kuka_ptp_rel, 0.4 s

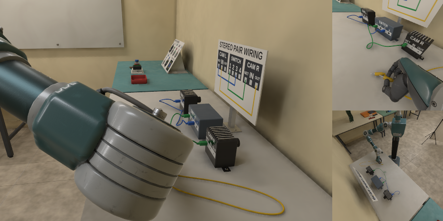R joints 36 69 -72 114 -157 37 -86, 472 -201 24, 6 42 -90, 97 -24 -5, 0, tips 18 35 106, 18 55 109, 6 46 62, -10 44 55, -22 42 50. Torso joints 737. Base. Camera 9 -636 463, 71 59 -37, 64 -77 0

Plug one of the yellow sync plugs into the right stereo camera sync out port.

PTP_REL {A1 0.76, A2 -4.15, A3 2.85, A4 1.38, A5 1.11, A6 18.35, A7 10.21}
GRIP(0.0)
SET_ring({ring_x 0.1, ring_y -0.2, ring_z 1.3})
